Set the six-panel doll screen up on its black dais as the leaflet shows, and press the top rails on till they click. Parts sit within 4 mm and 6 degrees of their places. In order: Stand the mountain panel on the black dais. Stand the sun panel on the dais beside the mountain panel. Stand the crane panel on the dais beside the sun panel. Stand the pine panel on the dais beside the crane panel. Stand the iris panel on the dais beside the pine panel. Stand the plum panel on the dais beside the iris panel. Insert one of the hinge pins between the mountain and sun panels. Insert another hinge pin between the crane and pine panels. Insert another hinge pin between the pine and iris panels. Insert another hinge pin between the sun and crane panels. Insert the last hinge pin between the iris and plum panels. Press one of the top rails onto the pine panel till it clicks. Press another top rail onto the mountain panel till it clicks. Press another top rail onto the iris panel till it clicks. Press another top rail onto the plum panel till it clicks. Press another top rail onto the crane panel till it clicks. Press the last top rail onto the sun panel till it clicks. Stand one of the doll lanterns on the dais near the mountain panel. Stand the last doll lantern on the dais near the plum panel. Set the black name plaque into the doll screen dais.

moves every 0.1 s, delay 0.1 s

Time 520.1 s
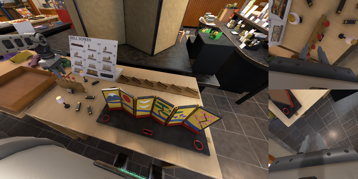C548 R628565286500600500565500576025e629520215 L383597366500600500499500400031e391526297 E516548

hold
L500500500500500501469
hold
hold
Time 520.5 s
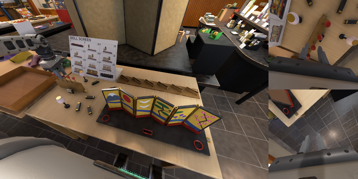C548 R628565286500600500565500576025e629520215 L383598367499600500499500400015e391526297 E516548

hold
hold
hold
L500489500
L500476500
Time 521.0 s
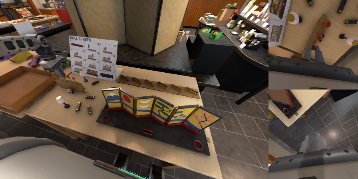C548 R628565286500600499565500576025e629520214 L383596367499600500499500400013e391526296 E516548

L500465500
L500459500
L500455500
L500453499500499500500
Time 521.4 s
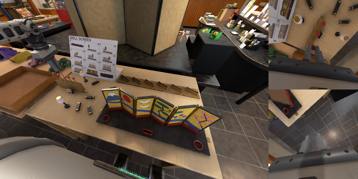C548 R628565286500600500565500576025e629520215 L383579367500600500499500400013e390521295 E516548

L505451497
L512452494500498500500
L525459489
L535468485
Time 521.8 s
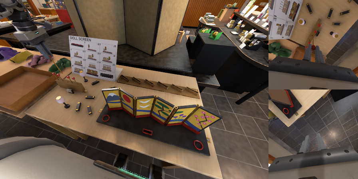C548 R628565286500600500565500576025e629520215 L386561365499600501501501400013e390517294 E516548

L542477482499498499500
L545483480
L547488479499498499500
L548491478e499494496
